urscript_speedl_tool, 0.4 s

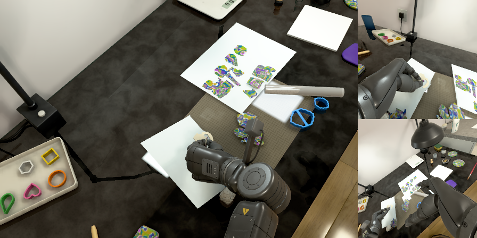R 330 398 407, -76 63 -18, -2 25 97, 96, tips 15 -12 123, 21 106 124, 4 106 125, -13 107 122, -28 104 102. L 12 653 338, 6 71 71, 100 0 -8, 0, tips 15 -39 125, 17 -53 126, 6 -44 70, -10 -41 63, -21 -39 57. Camera 713, -7 85 53, 100 8 0

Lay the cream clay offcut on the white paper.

speedl(in_tool([0.000, 0.000, 0.000, 0.00, 0.00, 0.00]), a=5) # right
rq_move(0) # right
set_thumb([0.000, 0.000, 0.000]) # right
set_index([0.000, 0.000, 0.000]) # right
set_middle([0.000, 0.000, 0.000]) # right
set_ring([0.000, 0.000, 0.000]) # right
set_little([0.000, 0.000, 0.000]) # right
speedl(in_tool([-0.073, -0.064, 0.039, 0.02, 0.00, -0.03]), a=5) # left
rq_move(255) # left
set_thumb([0.000, 0.000, 0.000]) # left
set_index([0.000, 0.000, 0.000]) # left
set_middle([0.000, 0.000, 0.000]) # left
set_ring([0.000, 0.000, 0.000]) # left
set_little([0.000, 0.000, 0.000]) # left
